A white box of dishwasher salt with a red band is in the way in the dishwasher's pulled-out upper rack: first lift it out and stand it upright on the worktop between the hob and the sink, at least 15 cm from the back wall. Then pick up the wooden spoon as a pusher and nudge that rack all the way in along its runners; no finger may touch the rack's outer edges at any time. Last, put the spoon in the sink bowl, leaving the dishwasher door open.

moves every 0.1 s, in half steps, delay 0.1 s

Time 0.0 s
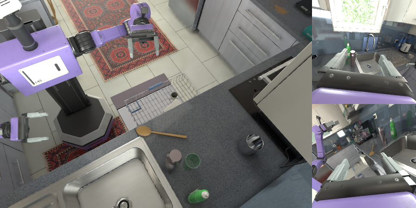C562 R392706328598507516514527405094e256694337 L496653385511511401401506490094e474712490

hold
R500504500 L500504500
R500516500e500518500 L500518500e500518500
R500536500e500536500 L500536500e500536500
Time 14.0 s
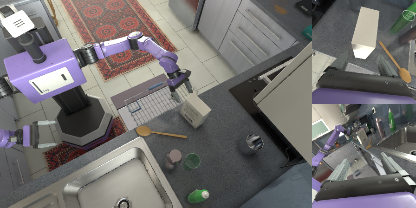C562 R392729328598507516514527405094e256717337 L546727379548573451428501431081e482721472

L398542429500458502500
L401546412500454502492
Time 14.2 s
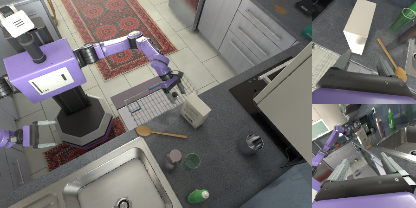C562 R392729328598507516514527405094e256717337 L538729375552573456435501424073e482720471

L400548406500454502500
L402546406500452502491
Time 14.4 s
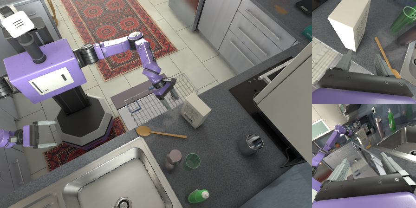C562 R392729328598507516514527405094e256717337 L529734366558574465448500415056e483718466

L400546406500452502500e506462385
L400546406500452500492
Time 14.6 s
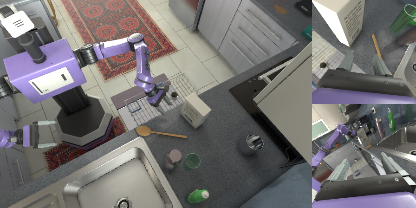C562 R392729328598507516514527405094e256717337 L522737359561574473459500409048e484714458

L400546406500452500500
L402544408498454500497
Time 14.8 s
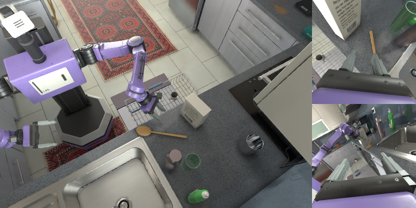C562 R392730328598507516514527405094e256717337 L515741352564574481471500404045e484712448

L417538423498462500500
L437528442500472500500
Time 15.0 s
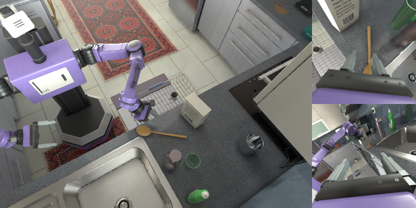C562 R392730328598507516514527405094e256717337 L509743346565574486479500402045e482709438

L461518466500484500500
hold
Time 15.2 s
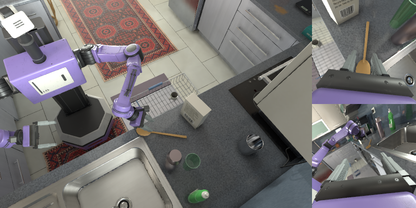C562 R392730328598507516514527405094e256717337 L506745343566574490485500401045e480708432

hold
hold
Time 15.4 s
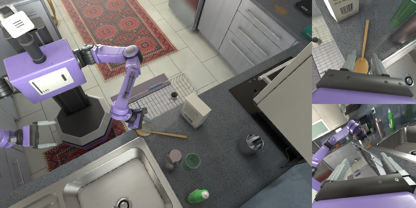C562 R392729328598507516514527405094e256717337 L505745342566574491486500401045e480708430

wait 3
L502500502
hold
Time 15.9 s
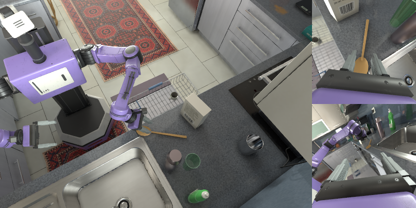C562 R392729328598507516514527405094e256717337 L505746342566574490486500401045e480708430

hold
L502502500
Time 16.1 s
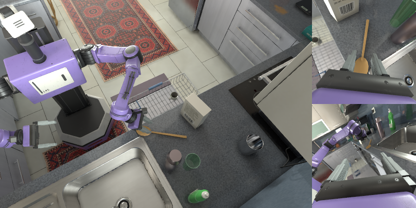C562 R392729328598507516514527405094e256717337 L505746342566574490486500401045e480708431

hold
hold
L500500500
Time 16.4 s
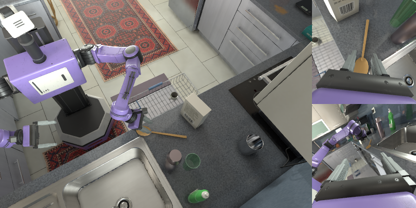C562 R392729328598507516514527405094e256717337 L505746342566574490486500401045e480708431

hold
L508508499500500500497
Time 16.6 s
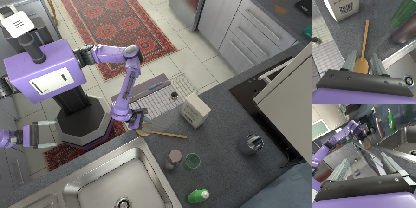C562 R392729328598507516514527405094e256717337 L505746342566574490486500401045e480708431

L526526495500500498500
L541546493499500496500
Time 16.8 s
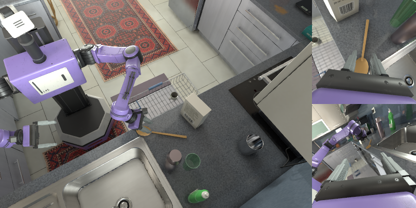C562 R392729328598507516514527405094e256717337 L506747342566574490486500401042e480709430

L553562490499500494500
L551566491
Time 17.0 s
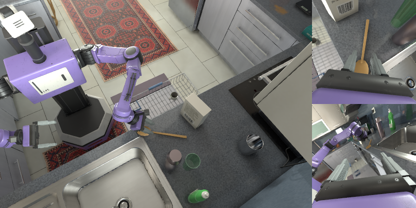C562 R392730328598507516514527405094e256717337 L511752341568573490486500401042e481711430

L539562493499500496500
L526552495500500498497
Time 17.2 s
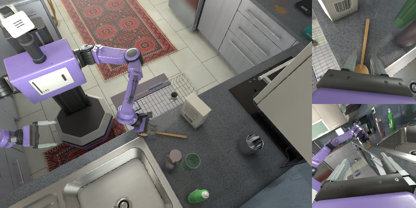C562 R392730328598507516514527405094e256717337 L514757341568573491486500401042e481713430

L514536498500500498500
L508522499500500498497
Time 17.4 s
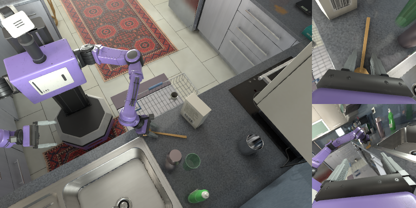C562 R392729328598507516514527405094e256717337 L515760340568572491486500401039e482715429

hold
L502506502500500500500
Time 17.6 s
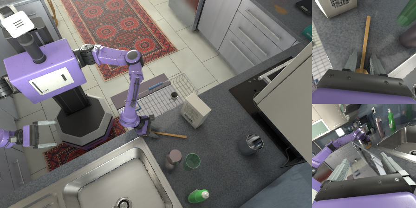C562 R392729328598507516514527405094e256717337 L515760340569572490486500401039e482715429

hold
L502506500500500502461
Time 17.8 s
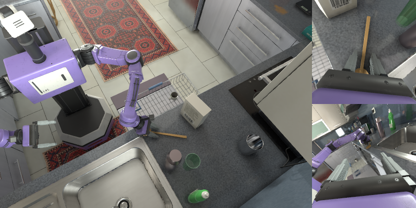C562 R392729328598507516514527405094e256717337 L515760340569572490486500401039e482715429

hold
hold
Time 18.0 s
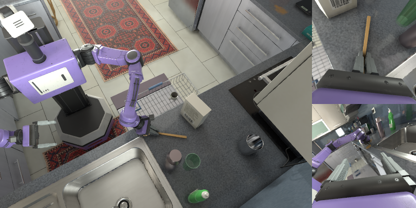C562 R392729328598507516514527405094e256717337 L515760340569572490486500401008e482715429

L502506500500500500500
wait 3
L496484501
L484460503
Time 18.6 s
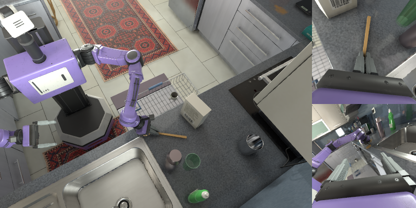C562 R392729328598507516514527405094e256717337 L515760340569572490486500401008e482715429

L459432507
L433418510
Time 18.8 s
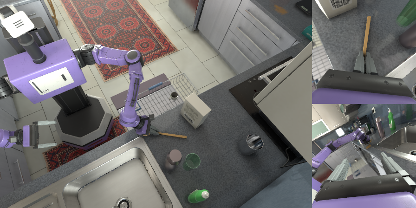C562 R392730328598507516514527405094e256717337 L514758340569572490486500401008e481713430

L427426511
L439444509
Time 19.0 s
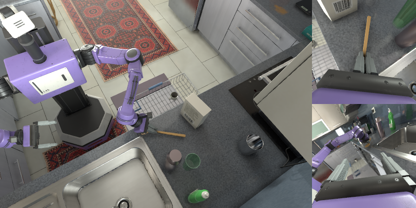C562 R392729328598507516514527405094e256717337 L509751341569572490486500401008e481710430

L462468505
hold
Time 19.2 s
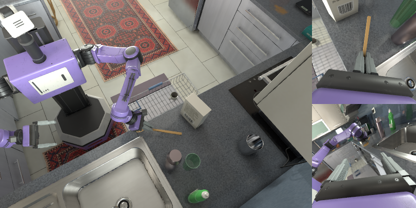C562 R392729328598507516514527405094e256717337 L504747342569572490486500401008e480708430

L492494501
hold
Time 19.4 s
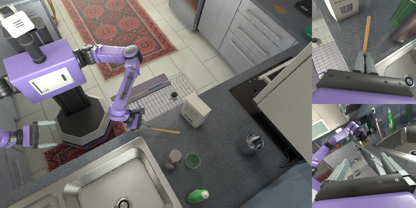C562 R392729328598507516514527405094e256717337 L503746342569572490486500401008e480707430

hold
hold
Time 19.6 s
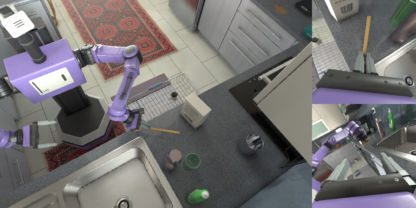C562 R392729328598507516514527405094e256717337 L503746342569572490486500401008e480707430

L507504517497506494500
L516508534492514489500
L527514558487526482500
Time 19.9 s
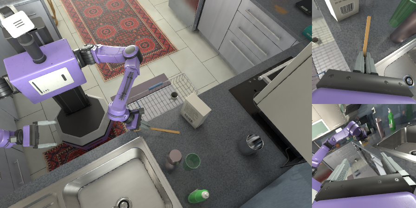C562 R392730328598507516514527405094e256717337 L503746343569571489485500401008e481708433

L532518576482534477500
L534522589479540475500
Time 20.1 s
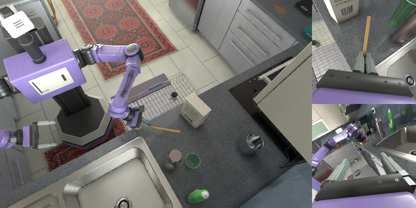C562 R392730328598507516514527405094e256717337 L505747347572567482478497402008e483711442

L533524596479542473500
L531526602479542473500
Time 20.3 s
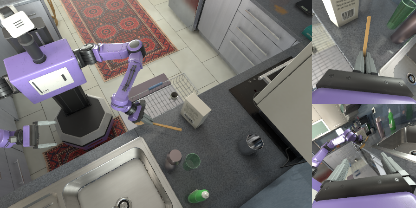C562 R392729328598507516514527405094e256717337 L509749356574559468465493407008e485717456

L527530605481542473500
L526532611481544473500
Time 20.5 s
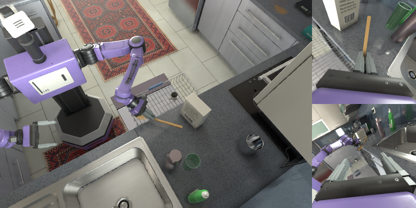C562 R392729328598507516514527405094e256717337 L510751361574554460457491410008e483724470

L525534617481544473500e396602704
L523538626481544475500
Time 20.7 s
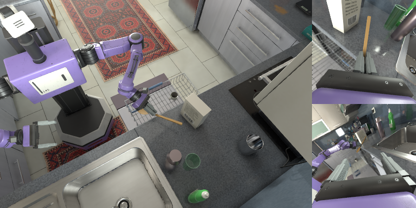C562 R392729328598507516514527405094e256717337 L512753369572547449446491416008e477732485

L518542633483544475500
L515544638486544476500
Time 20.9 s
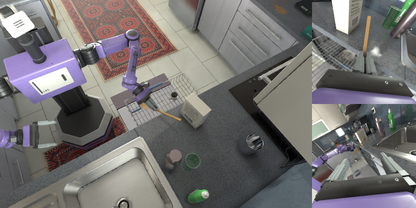C562 R392729328598507516514527405094e256717337 L515757381567538436434491425008e466739499

L511548640486542478500
L508550645489540482500
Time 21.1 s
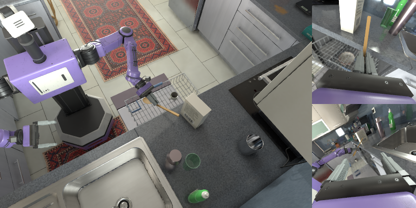C562 R392729328598507516514527405094e256717337 L515760389563533430427493432008e452742510

L506552647491536483500
L505552650495532485500
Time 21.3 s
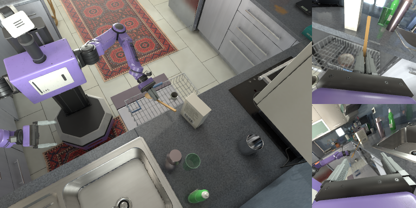C562 R392729328598507516514527405094e256717337 L515765402555528421419495442008e442737516

L500554648498528488500e441376523
L496560647503526491500
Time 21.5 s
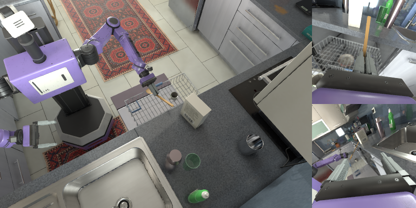C562 R392729328598507516514527405094e256717337 L515769413550525417415498448008e436727519

L492566646507524495500
L486570647510520498500
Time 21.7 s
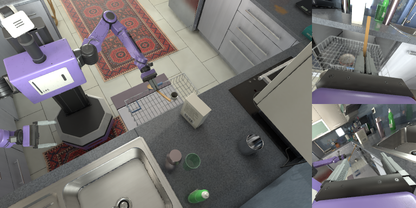C562 R392729328598507516514527405094e256717337 L515772421546524415412500452008e433720519

L481572646512518500500
L480574646515516503500
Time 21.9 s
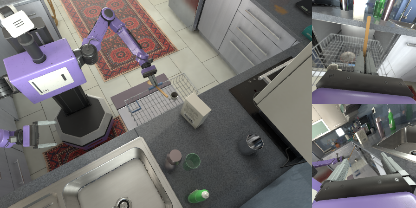C562 R392729328598507516514527405094e256717337 L513777432542526413410501457008e431717519

L478576646517514503500
L476576647521512506500
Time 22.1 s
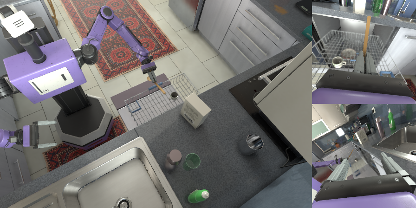C562 R392729328598507516514527405094e256717337 L511784446537530412408503462008e430715519

L473578645524510508500e514472489
L471576645526510510500e524470486
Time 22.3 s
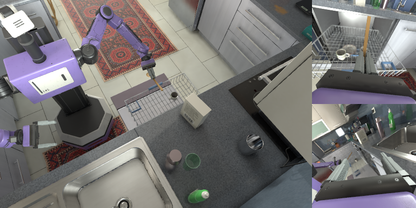C562 R392729328598507516514527405094e256717337 L509788454535534413407504464008e430713519

L469576646528508511500e528474485
L467578646533506512500
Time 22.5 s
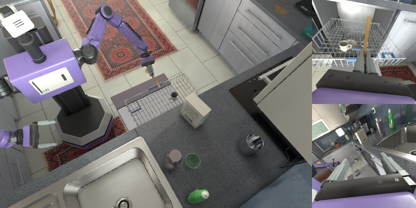C562 R392729328598507516514527405094e256717337 L507794465532540414406504467008e432711518

L463578647537502516500
L459574644542498519500
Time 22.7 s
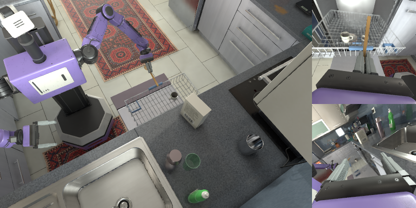C562 R392729328598507516514527405094e256717337 L503801478529550418405503469008e433710517

L457568634544494520500
L462554606540494519500
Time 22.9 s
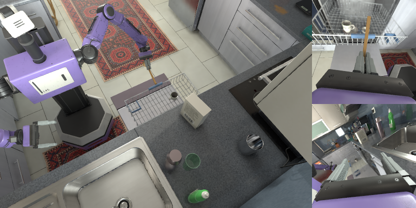C562 R392729328598507516514527405094e256717337 L500806489526560424405502468008e434708516

L471538576531494515500
L483522542520496509500
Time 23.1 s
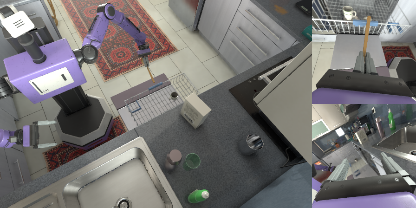C562 R392729328598507516514527405094e256717337 L498809494525566430406501467008e436706515

hold
hold
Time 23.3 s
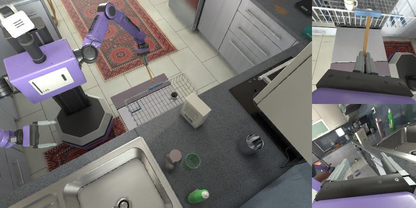C562 R392729328598507516514527405094e256717337 L496811498524571433406500466008e436705514

hold
hold
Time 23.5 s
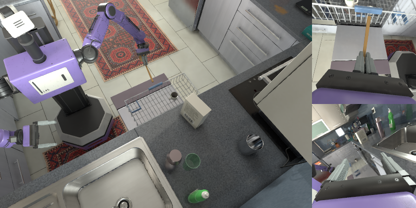C562 R392729328598507516514527405094e256717337 L496811498524572434406500466008e436705514

L508500486502500502500
L517500472
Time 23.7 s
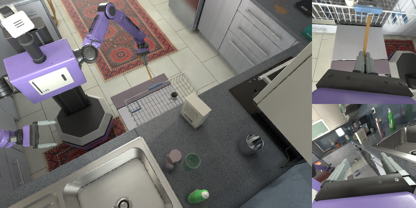C562 R392729328598507516514527405094e256717337 L496811498524572435406500466008e436705514

L524500455502498502500
L531500444
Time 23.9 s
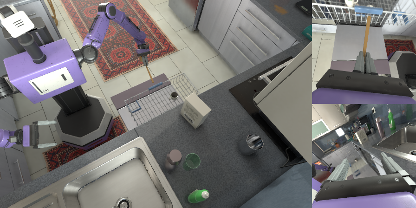C562 R392729328598507516514527405094e256717337 L499811494524572435406500465008e438704513

L532500429500494500500
L533498413500490500500
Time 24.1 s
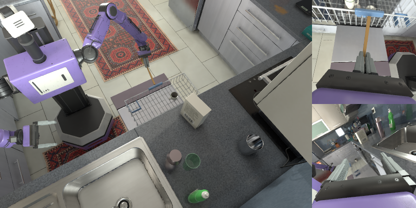C562 R392729328598507516514527405094e256717337 L500811491524573436406500465008e439704513

L536498394500486500500
L539498379500484498500
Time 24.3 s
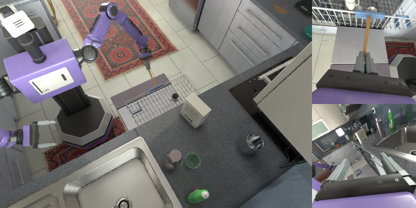C562 R392729328598507516514527405094e256717337 L503811484526573437408500461008e440703512

L542500371498484498500
L541500369498482498500
